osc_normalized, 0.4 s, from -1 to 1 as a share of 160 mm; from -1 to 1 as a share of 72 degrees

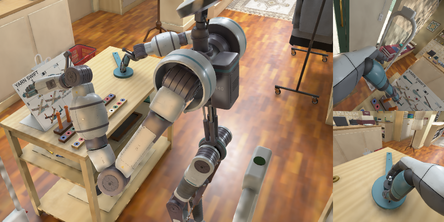R 767 -436 47, 42 25 -87, 54 -84 1, 45, tips 22 26 153, 30 90 155, 6 93 154. L 620 341 382, 70 -44 -57, -47 -87 10, 119, tips 21 14 152, 30 -130 154, 6 -130 154. Base. Camera -439 1159 1182, 38 -70 -61, -88 -48 1

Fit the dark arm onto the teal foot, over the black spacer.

[0.000, 0.000, 0.000, 0.000, 0.000, 0.000, 0.06, -0.001, -0.006, 0.000, 0.000, 0.010, 0.000, 0.000, 0.000, 0.001, 0.000, 0.000, 0.000, 0.000, 0.000, 0.000, -1.00, 0.000, 0.000, 0.000, 0.000, 0.000, 0.000, 0.000, 0.000, 0.000, 0.000, 0.000, 0.000]
